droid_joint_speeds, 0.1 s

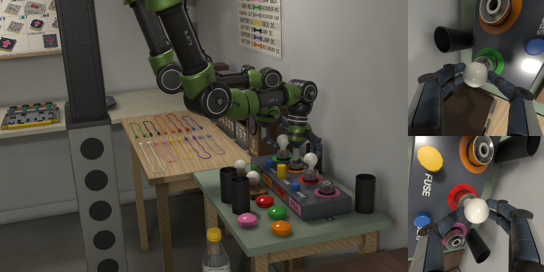R joints -18 13 76 -2 -101 -8, 562 -59 128, 43 21 -88, 79 39 47, 36, tips 0 -28 145, 12 25 146, -12 26 146. L joints -7 9 81 2 -102 7, 562 162 129, 47 0 -88, -88 0 -47, 37, tips 0 28 145, 12 -26 146, -12 -26 147. Torso joints 815. Base. Camera -149 -1471 713, 24 92 -30, 96 -27 -6

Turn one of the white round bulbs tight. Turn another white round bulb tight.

[-0.19, 0.13, -0.20, 0.43, 0.26, 2.30, 0.83, 0.000, 0.000, 0.000, 0.000, 0.000, 0.000, 0.000, 0.000, 0.000, 0.22, 0.13, -0.17, -0.43, 0.24, -2.34, 0.82, 0.000, 0.000, 0.000, 0.000, 0.000, 0.000, 0.000, 0.000, 0.000, 0.000, 0.000, 0.000, 0.00]
